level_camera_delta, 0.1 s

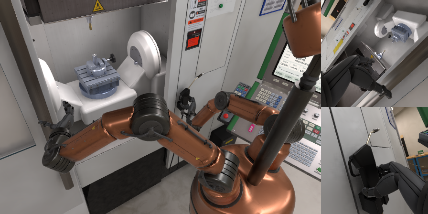R 208 1029 1206, -56 20 81, 71 -39 59, 56, tips 14 11 105, 18 82 106, 4 77 106, -10 82 102. L -339 623 627, -79 5 61, -62 0 -79, 81, tips 12 10 103, 18 -89 104, 4 -90 105, -11 -90 102. Camera 2067, 4 67 74, 100 -5 0

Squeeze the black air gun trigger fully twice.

R498505497499500500474t502537488i499472498m500485497r500493500 L500500500500500500500t500500500i500500500m500500500r500500500
